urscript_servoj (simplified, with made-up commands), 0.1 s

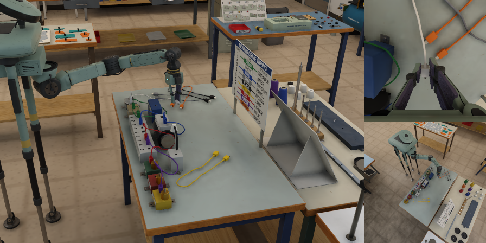R joints -28 94 73 60 -89 -102 34, 879 -37 72, 4 -9 -100, 92 39 0, 18. Torso joints 580. Base. Camera 559 -2035 1060, 15 86 -49, 99 -17 1
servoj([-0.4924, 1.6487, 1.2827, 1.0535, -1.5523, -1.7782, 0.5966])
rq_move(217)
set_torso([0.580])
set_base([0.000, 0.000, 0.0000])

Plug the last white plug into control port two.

servoj([-0.4623, 1.7083, 1.2485, 0.9882, -1.5693, -1.8357, 0.6158])
rq_move(237)
